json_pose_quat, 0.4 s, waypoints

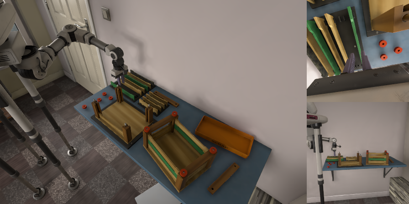R 703 21 90, 1 0 -100, -87 -49 0, 20. Base. Camera 581 -984 873, 24 67 -70, 94 -33 1
{"arm": {"position": [0.703, 0.021, 0.090], "rotation": [0.001, -0.863, 0.506, -0.003], "gripper": 0.020}, "base": [0.000, 0.000, 0.000]}

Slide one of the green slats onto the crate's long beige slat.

{"arm": {"position": [0.700, 0.017, 0.028], "rotation": [0.001, -0.863, 0.506, -0.004]}}
